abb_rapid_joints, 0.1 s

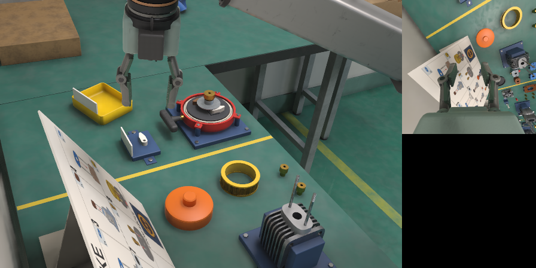R joints -61 110 180 231 -3 -107 -98, 470 716 281, 7 2 -100, -39 -92 -4, 53. Torso joints 539. Base. Camera -44 912 643, 69 -39 -62, -45 -89 6
MoveAbsJ [-60.5,110.0,179.9,231.4,-3.3,-107.1,-97.7], vmax, fine, tool0;
g_MoveTo 52.7;
Set_torso [539.5];
Set_base [0.0,0.0,0.0];

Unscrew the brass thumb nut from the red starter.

MoveAbsJ [-55.4,109.5,172.9,223.6,-2.5,-107.0,-90.0], vmax, fine, tool0;
g_MoveTo 43.9;
Set_base [-0.1,0.0,0.0];
